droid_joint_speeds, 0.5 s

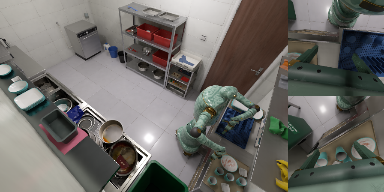R joints 2 105 -18 120 116 -72 56, 337 -438 1011, 4 7 -100, 17 98 7, 110. L joints 93 1 -98 113 116 -100 143, 280 -56 1009, 0 0 -100, 0 100 0, 110. Torso joints 389. Base. Camera 162 -1267 2499, -46 45 -76, 69 72 1

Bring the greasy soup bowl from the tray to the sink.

[-0.11, -0.88, 0.28, 0.06, -0.65, -0.27, 1.18, 0.00, 0.00, 0.00, 0.00, 0.00, 0.00, 0.00, 0.00, 0.00, 0.002, 0.000, 0.000, 0.000]
